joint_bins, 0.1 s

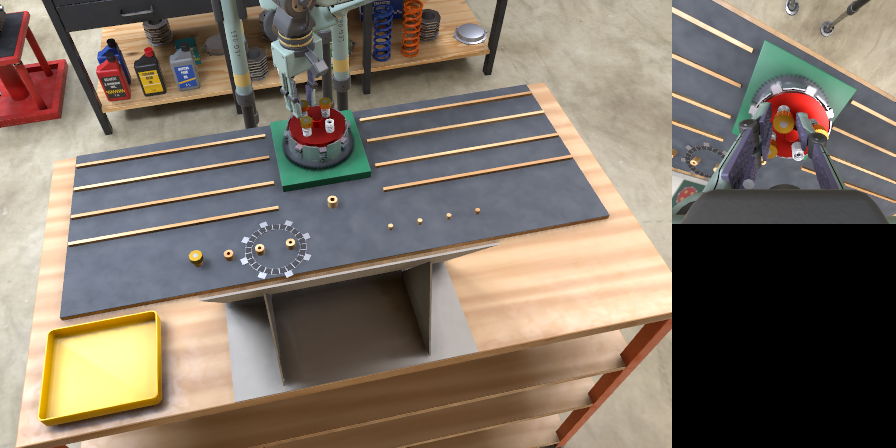R joints -73 114 57 131 51 96 -93, 510 -19 141, 0 0 -100, -43 90 0, 30. Torso joints 563. Base. Camera 1438 -110 926, -60 10 -79, 20 98 -3

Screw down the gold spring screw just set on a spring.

128 129 128 128 128 127 83 64 128 128 128 128
